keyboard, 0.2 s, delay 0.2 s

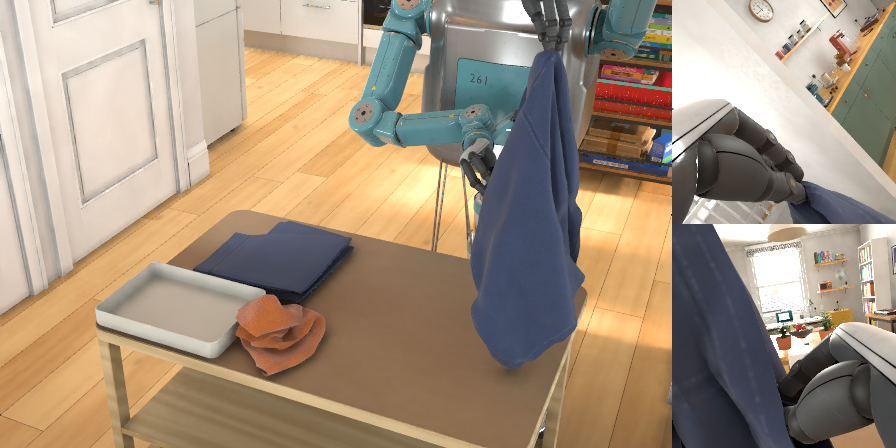R 311 732 1504, 40 50 -77, -74 -33 -59, 0, tips 14 39 125, 21 51 126, 4 51 125. L 361 421 1433, 17 90 -39, -36 43 83, 0, tips 14 -44 125, 22 -58 126, 4 -54 126. Base. Camera 1829, 0 47 88, 100 0 0

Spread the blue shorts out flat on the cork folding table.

R> a18 r13 w7 i2 j3 L> e3
